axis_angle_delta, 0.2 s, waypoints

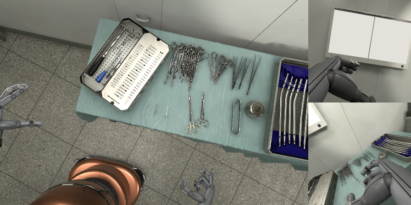R 395 -394 324, 60 70 -38, 67 -70 -25, 31, tips 13 9 93, 13 68 92, 5 37 62, -9 34 55. L 488 64 468, 53 -78 -35, -84 -40 -37, 81, tips 13 10 103, 18 -89 104, 3 -89 105, -11 -90 102. Camera 500 -255 1072, 11 3 -99, 22 -98 0

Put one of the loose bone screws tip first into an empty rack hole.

right position: 1.9 1.3 -3.0; rotation: 0.11 0.97 -0.22 9.2; gripper: 1.7; thumb: 0.1 1.1 -0.2; index: 0.1 -1.1 0.0; middle: 0.0 0.0 0.0; ring: 0.0 0.0 0.0
left position: 0.5 2.3 0.0; rotation: 0.00 0.00 1.00 3.0
